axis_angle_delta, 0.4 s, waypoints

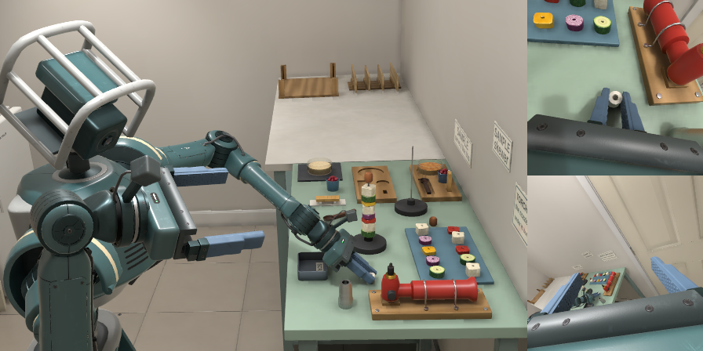R 361 -384 1406, 85 49 -17, 42 -84 -34, 110. L 592 286 900, 74 -18 -65, -25 -97 -1, 19. Base. Camera 455 -1131 1754, -7 92 -38, 100 5 -6

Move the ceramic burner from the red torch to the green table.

right position: 0.0 0.0 0.0
left position: 0.0 0.1 -0.2; rotation: -0.57 0.79 0.23 0.5; gripper: 3.5
base: 0.0 0.0 0.0
